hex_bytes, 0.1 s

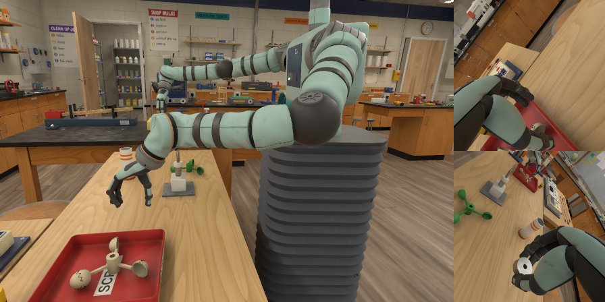R -297 184 1234, 0 100 0, -20 0 -98, 20, tips 13 22 104, 20 55 105, 5 54 105. L -214 294 558, 1 100 2, 100 -1 -2, 56, tips 13 -5 105, 20 -73 105, 5 -73 106. Base. Camera 402, 1 28 96, 100 -2 0

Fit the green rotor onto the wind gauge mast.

800800800800800800F148008008008008008008008008009238207AE7FF7EE8234ED800800800800800800800800800800800800
